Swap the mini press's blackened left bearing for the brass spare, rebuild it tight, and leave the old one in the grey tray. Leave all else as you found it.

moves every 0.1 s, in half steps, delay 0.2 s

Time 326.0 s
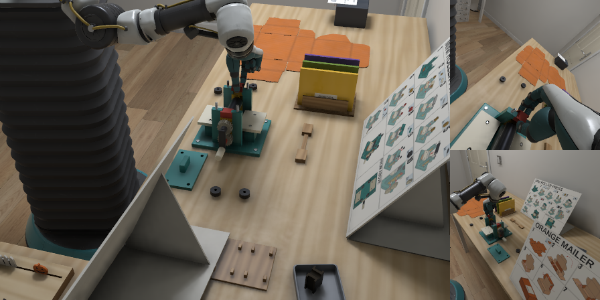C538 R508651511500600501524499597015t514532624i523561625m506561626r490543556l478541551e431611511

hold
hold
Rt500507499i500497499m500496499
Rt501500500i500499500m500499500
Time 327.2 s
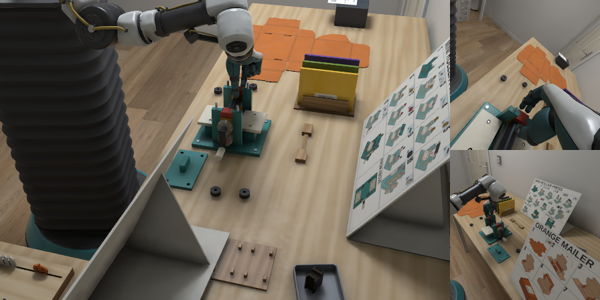C538 R508653511499600501524499597030t515525624i524569626m506569625r490540561l478540555e431611512

Rr500500502l500500502
R499494502r500500502
R499486502r500500502l500500501
R498474501r500500502
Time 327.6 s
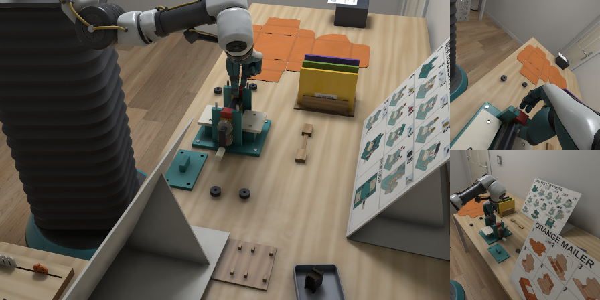C538 R508653511499600501524499597029t515525624i524569626m506569625r490540564l478539559e431611512

R496456501500502500500t500503500i500498500m500499500
R496438501500504500500t501508498i500496499m500497499r500500499l501500498
R490444491500512500500t500503500i500498500m500499500r500500501l501500500
R482466476500524500500t500499500i500501500m500499500
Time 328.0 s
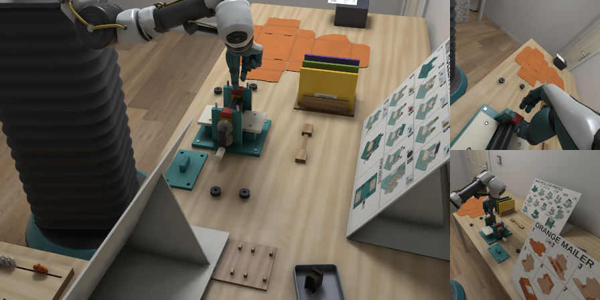C538 R507644511500600501525499597025t515528624i524567625m506568625r490540565l478539559e431610510

R470488460500540500500l500500501
R460496445500554500500i500501500
R454496437500564500500
R453496434500566500500
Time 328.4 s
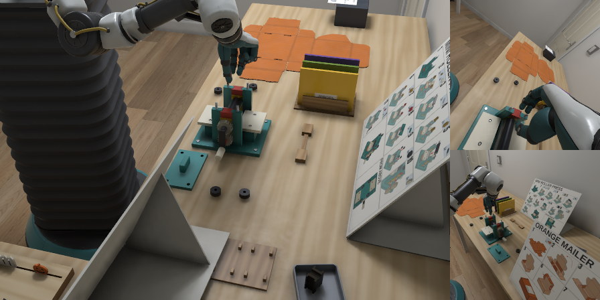C538 R502640502500600501551499586026t515527624i524568625m506567625r490540566l479539560e418613499

R453496434500568500500
R453498434500568500500
R454506437498566499500
R454522437498566499500
